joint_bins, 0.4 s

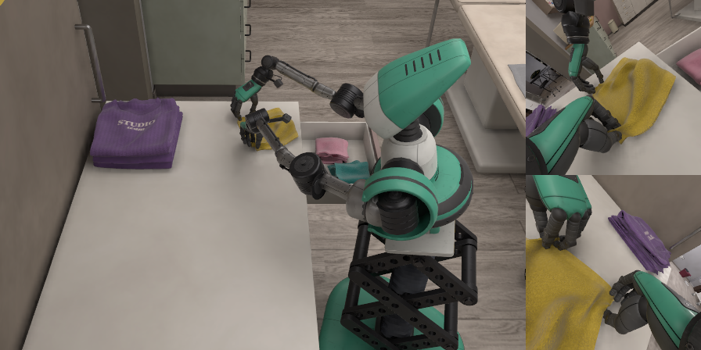R joints 65 37 -10 44 63 -81 -60, 651 -428 816, 1 2 -100, 75 66 2, 27, tips 15 30 124, 21 74 125, 4 69 125, -13 66 122, -28 69 109. L joints 87 -24 -76 30 77 -51 -17, 565 -272 817, 0 -3 -100, -41 91 -2, 1, tips 15 -38 124, 21 -52 126, 4 -56 125, -13 -47 122, -28 -49 109. Torso joints 182. Base. Camera 134 1310 2139, 19 -72 -67, -97 -26 1

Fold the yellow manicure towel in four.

129 128 128 129 128 127 129 74 128 127 129 128 128 128 128 128 128 128 127 128 128 127 128 128 128 128 128 128 128 128 0 128 128 128 128 128 128 128 128 128 128 128 128 128 128 128 128 128 128 128
